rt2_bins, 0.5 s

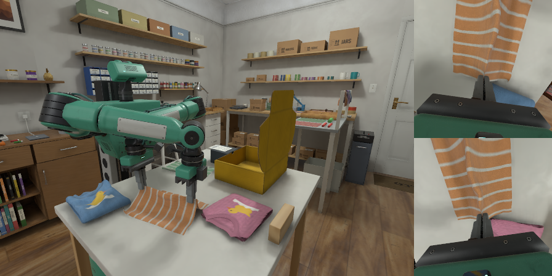R 714 -191 66, -5 -1 -100, -22 97 0, 2. L 517 -236 64, 10 2 -99, 21 -98 0, 2. Base. Camera 1094 -590 401, -60 76 -25, 78 62 0

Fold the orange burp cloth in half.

0 120 127 180 128 128 128 255 121 127 180 128 128 128 254 128 128 128
